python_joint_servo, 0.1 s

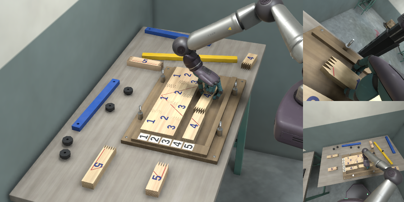R joints 43 81 58 75 118 -97 12, 486 -144 31, 0 1 -100, -99 -17 0, 35, tips 17 20 124, 23 71 125, 5 70 125, -10 43 56, -22 42 51. Torso joints 784. Base. Camera -111 1334 1148, 41 -70 -59, -87 -49 -2
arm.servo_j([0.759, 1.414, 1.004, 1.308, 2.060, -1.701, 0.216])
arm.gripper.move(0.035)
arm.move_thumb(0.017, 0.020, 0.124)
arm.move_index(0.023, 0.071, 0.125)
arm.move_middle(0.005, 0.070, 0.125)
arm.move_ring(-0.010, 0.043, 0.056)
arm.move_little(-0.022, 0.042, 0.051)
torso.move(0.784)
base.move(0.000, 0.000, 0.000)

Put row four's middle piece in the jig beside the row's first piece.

arm.servo_j([0.747, 1.412, 1.011, 1.333, 2.071, -1.693, 0.250])
arm.gripper.move(0.021)
arm.move_thumb(0.019, 0.060, 0.109)
arm.move_index(0.021, 0.049, 0.118)
arm.move_middle(0.005, 0.052, 0.118)
arm.move_little(-0.021, 0.041, 0.051)
